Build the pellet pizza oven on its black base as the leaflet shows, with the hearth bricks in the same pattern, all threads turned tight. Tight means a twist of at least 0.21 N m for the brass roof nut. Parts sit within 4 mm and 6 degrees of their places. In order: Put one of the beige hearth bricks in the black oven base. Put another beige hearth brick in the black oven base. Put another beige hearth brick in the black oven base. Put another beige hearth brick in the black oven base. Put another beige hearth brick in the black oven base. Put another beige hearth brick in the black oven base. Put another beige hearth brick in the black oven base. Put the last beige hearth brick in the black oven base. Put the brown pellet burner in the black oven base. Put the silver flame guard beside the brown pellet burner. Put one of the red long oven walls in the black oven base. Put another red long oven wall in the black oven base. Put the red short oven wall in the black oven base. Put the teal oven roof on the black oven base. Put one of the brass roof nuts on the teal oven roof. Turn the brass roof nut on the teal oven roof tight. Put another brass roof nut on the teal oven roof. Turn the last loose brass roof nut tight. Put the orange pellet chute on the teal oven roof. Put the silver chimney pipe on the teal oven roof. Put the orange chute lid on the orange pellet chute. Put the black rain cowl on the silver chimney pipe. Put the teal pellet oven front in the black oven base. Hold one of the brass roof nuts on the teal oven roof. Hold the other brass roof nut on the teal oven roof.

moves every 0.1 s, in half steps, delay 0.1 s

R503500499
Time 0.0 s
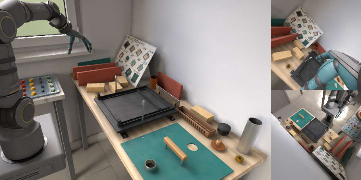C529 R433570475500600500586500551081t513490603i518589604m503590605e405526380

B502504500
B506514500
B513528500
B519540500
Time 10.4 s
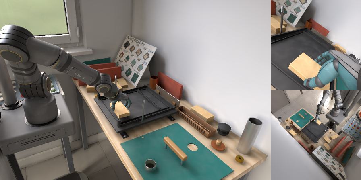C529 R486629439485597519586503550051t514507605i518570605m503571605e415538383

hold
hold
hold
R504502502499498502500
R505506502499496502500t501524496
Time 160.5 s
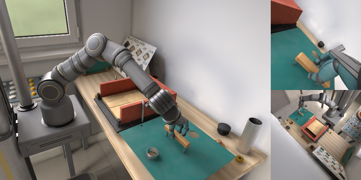C529 R544617387500600499586501550016t512524604i519552606m503554605e468548421

R498360534e462464520
R497366547e461466524
R495374559
R492388573
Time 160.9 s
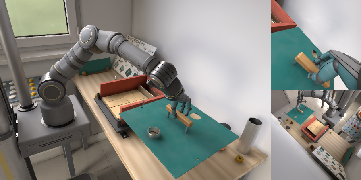C529 R544597393500600499586501550016t513524604i520552606m503554605e461542425

R490400585
R484418600
R479434611
R472452621e432466535
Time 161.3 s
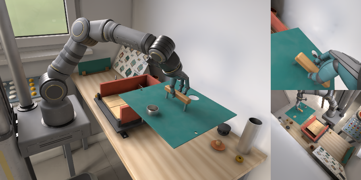C529 R542584408500600499587501550016t513524605i520552606m503554605e452536430

R464464624e425468530
R456474627e417468520
R446482627e411468504
R437488627
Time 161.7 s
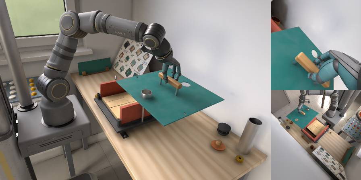C529 R536580427500600499587501550016t513524605i520552606m503554605e440531434

R428494621e407466439
R428504608501498503500t504525490i496481492m501492497e430472377
R433510597e457486356
R437512588502498501500
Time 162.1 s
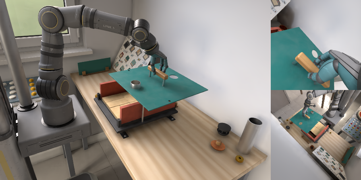C529 R525582445499600499587502550017t513524604i516553606m503554605e427526419

R437512588
R431516585
R432524579
R439530569t501526489i503482493m500496498
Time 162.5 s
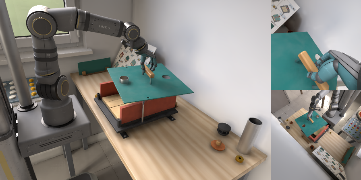C529 R516585457499600499586501550016t516524605i514553606m503552604e425527410

R450534554
R459532543t497526489i502481492
R469528530
R478522521
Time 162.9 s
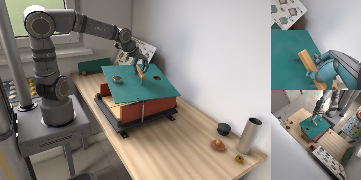C529 R507592466500600499587501550016t517524604i520553606m503553605e422527409

R488516512
R493508506t500525490m501493498
Rm501491496
hold
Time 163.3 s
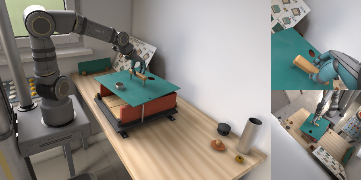C529 R506595468499600499586501550016t509525604i521551606m504556606e422526410

R500492500t507524490
hold
hold
R500488500t507525489
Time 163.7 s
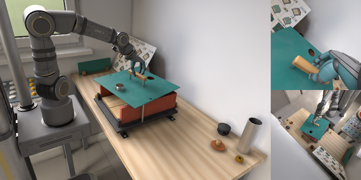C529 R506595468499600499586501550017t511524604i521551605m504555605e422526410

R501484498
R501478498
R501476498t506526489m500492497
R500476500
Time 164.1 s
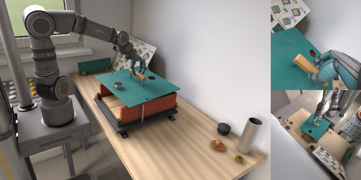C529 R506594468499600499586501550017t513524604i521551606m504554605e422526409

R500478500
hold
R501486498
hold
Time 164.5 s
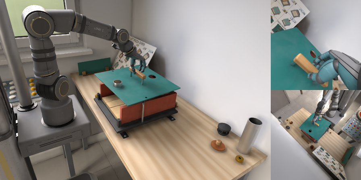C529 R506592468499600499586501550017t513524604i521551606m505554605e422527409

hold
hold
R500492500498500499500t506526489i496481492
R500494500499502497500
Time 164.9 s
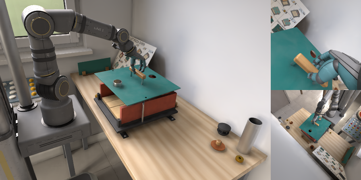C529 R506592468500600499586501550017t513524604i520552606m505554605e422527409

R500496500497504497500
R500498500497508497500
R502496501497508497500
R502496501497508497500
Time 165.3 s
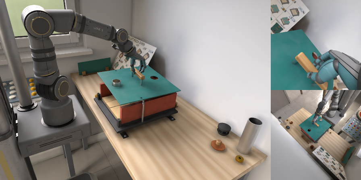C529 R506593468501600498588500548016t516524604i518552606m504553605e422526409

R502496501497508497500
R503498499497508497500t501526489i499481492m499496498
R502498501497506497500
R500496500499506497500
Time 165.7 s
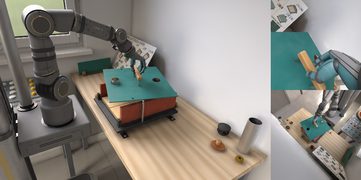C529 R506593468503600496590499544016t519524604i519553606m504551604e421526410

R500494500t498526489i497480491m500497499
hold
hold
Rt500526489i503482493m501495498
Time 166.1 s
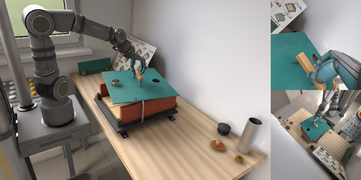C529 R506594468504600496591498542016t516524604i513552605m503552605e421526411

hold
Rt498525490
hold
Ri498480492m500496498
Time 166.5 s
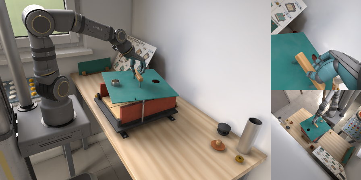C529 R506594468504600496591498542016t517524604i519553606m504553605e421526411

R501494498
R502496495
R503500493i499481492m500493497
R506500492497500503500
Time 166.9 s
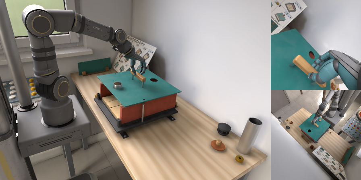C529 R506594468504600496590498543017t512524604i518552606m504555605e421526411

R507502494496500505500
R508500497494500508500
R506500501496500509500
R507500503496500509500
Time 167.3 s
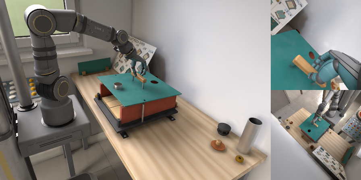C529 R507595467501600493590502543017t512524604i518552606m504554605e423526414

R505500502497500507500
R504498502497500507500
hold
R502498501
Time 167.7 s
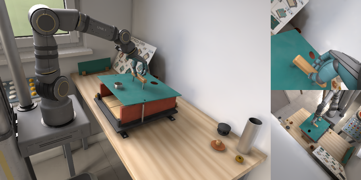C529 R508596467497600491590506542017t512524604i518552606m504554605e424526417

hold
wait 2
R501506498t502513496i499491497m500496499
Rt500499500i500499500m500499500
Ri500501500m500501500
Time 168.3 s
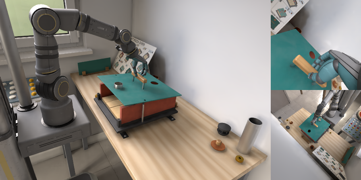C529 R508596468497600491590507542017t512524604i518552606m504554605e424526417

Rt500499500i500502500m500502500
Rt500499500i500502500m500503500
Rt500498500i500502500m500503500
Rt500495500i500507499m500505500
